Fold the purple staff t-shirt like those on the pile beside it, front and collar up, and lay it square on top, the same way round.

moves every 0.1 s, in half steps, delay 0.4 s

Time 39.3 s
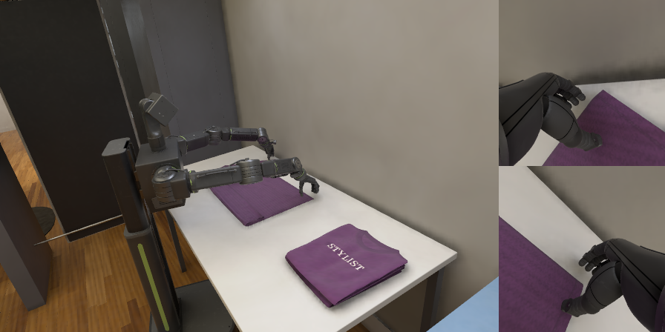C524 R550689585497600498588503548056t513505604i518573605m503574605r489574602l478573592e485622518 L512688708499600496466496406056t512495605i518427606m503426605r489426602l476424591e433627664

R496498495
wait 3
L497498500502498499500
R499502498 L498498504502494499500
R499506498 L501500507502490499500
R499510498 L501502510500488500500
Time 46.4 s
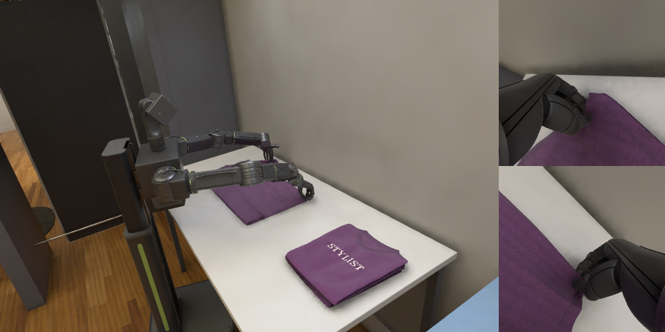C524 R546695583498600499588503547001t513536603i518549605m504550605r490545603l477547592e486622514 L511695707500600498482498402002t513465603i518450605m504450605r490455602l476454592e437632660

R482472489e503488473 L456430475500518497500e430456548
R481470487502500496500e502490469 L449424473502522499500
R480468486e502486472 L448420471503524497500i499512496
R478468487503500497500e500480473 L444420469503526497500
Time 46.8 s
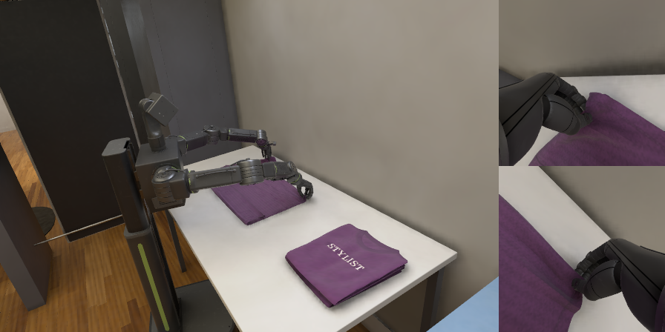C524 R544692582498600499588502547001t514536603i519549605m504550605r490545603l477547592e486620512 L508688705501600499476499403002t514465603i518450605m504450605r490455602l476454592e430627666

R477470486503500497500 L443422468503528497500m500505498
R477470486502500496500 L440426468502528499500t501485493r500501500
R476472484502500496500 L440432468500528497500
R476474484502500496500 L440438468500528497500
